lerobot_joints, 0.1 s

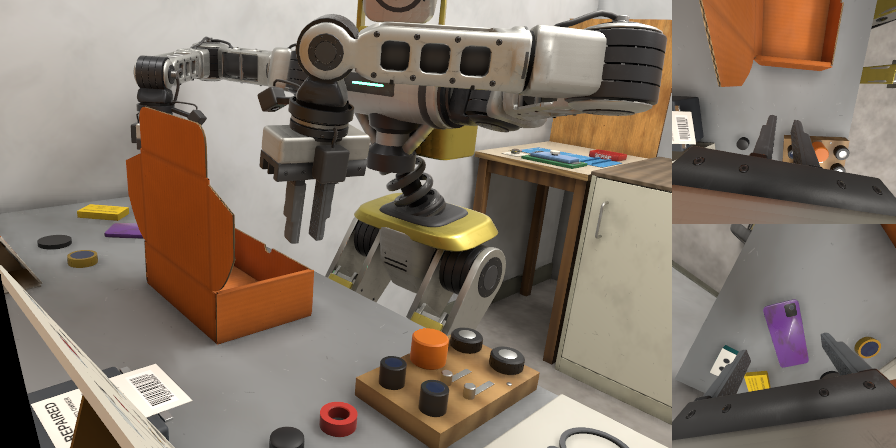R joints 101 83 -104 125 -91 87 -97, 334 -338 107, 1 0 -100, 66 75 0, 99. L joints 108 54 -101 105 -72 84 -53, 429 213 178, -2 -16 -99, -98 21 -1, 22. Torso joints 331. Base. Camera 850 695 391, -67 -68 -30, -73 69 5
{"right_j1.pos": 100.9, "right_j2.pos": 82.9, "right_j3.pos": -103.5, "right_j4.pos": 125.0, "right_j5.pos": -90.7, "right_j6.pos": 86.8, "right_j7.pos": -96.9, "right_grip.pos": 90, "left_j1.pos": 107.6, "left_j2.pos": 54.3, "left_j3.pos": -101.3, "left_j4.pos": 104.8, "left_j5.pos": -72.4, "left_j6.pos": 84.4, "left_j7.pos": -53.1, "left_grip.pos": 20, "t1.pos": 330.5, "forward.pos": 0.0, "left.pos": 0.0, "turn_left.pos": 0.0}

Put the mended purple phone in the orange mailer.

{"right_j1.pos": 100.9, "right_j2.pos": 82.6, "right_j3.pos": -103.5, "right_j4.pos": 124.9, "right_j5.pos": -90.8, "right_j6.pos": 86.8, "right_j7.pos": -96.8, "right_grip.pos": 90, "left_j1.pos": 108.0, "left_j2.pos": 55.5, "left_j3.pos": -101.1, "left_j4.pos": 104.5, "left_j5.pos": -72.1, "left_j6.pos": 84.3, "left_j7.pos": -47.6, "left_grip.pos": 20, "t1.pos": 330.5, "forward.pos": 0.1, "left.pos": 0.0, "turn_left.pos": 0.0}
